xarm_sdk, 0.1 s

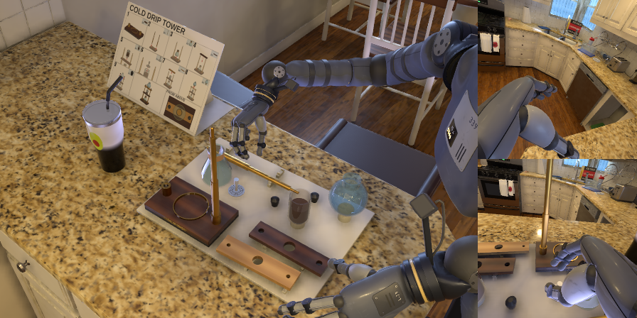R 529 -237 146, -10 53 -84, 85 48 20, 29, tips 15 25 124, 23 69 125, 6 69 125, -10 40 66, -21 39 59. L 451 368 438, 63 -51 -59, -65 -76 -5, 96, tips 15 12 123, 21 -106 124, 4 -106 125, -13 -107 122, -28 -104 102. Base. Camera 552 806 1110, 1 -73 -69, -100 -1 0
right.set_servo_cartesian([528.8, -237.0, 146.3, 166.5, -30.1, 126.2])
right.set_gripper_position(255)
right.move_thumb(15.3, 25.1, 124.1)
right.move_index(23.2, 68.6, 125.4)
right.move_middle(6.0, 69.1, 125.5)
right.move_ring(-9.8, 40.0, 65.8)
right.move_little(-21.4, 39.5, 59.5)
left.set_servo_cartesian([451.2, 367.8, 438.0, -174.9, -53.8, -45.0])
left.set_gripper_position(850)
left.move_thumb(15.0, 12.0, 123.1)
left.move_index(21.1, -105.6, 124.2)
left.move_middle(4.0, -106.2, 125.3)
left.move_ring(-12.6, -106.9, 121.5)
left.move_little(-28.1, -104.4, 102.2)
base.move(0.0, 0.0, 0.0)

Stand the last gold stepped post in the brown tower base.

right.set_servo_cartesian([503.8, -261.8, 136.3, 164.2, -21.1, 128.2])
right.set_gripper_position(258)
right.move_thumb(15.2, 25.1, 124.2)
right.move_index(23.4, 68.5, 125.4)
right.move_middle(6.0, 69.0, 125.4)
right.move_ring(-9.9, 40.2, 65.2)
right.move_little(-20.8, 39.5, 58.9)
left.set_servo_cartesian([450.7, 367.8, 438.0, -174.8, -53.8, -45.0])
